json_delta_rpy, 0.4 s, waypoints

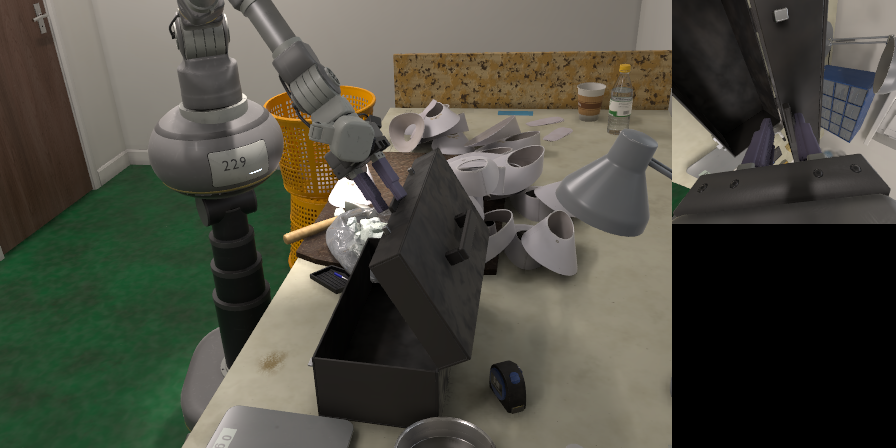R 713 55 310, 64 21 -74, 55 55 63, 30. Camera 1578 -498 798, -79 41 -46, 49 87 -8

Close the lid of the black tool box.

{"arm": {"position": {"x": -28.2, "y": -29.3, "z": -29.0}, "rotation": {"roll": 6.7, "pitch": -6.3, "yaw": 0.1}, "grip": 1.00}}
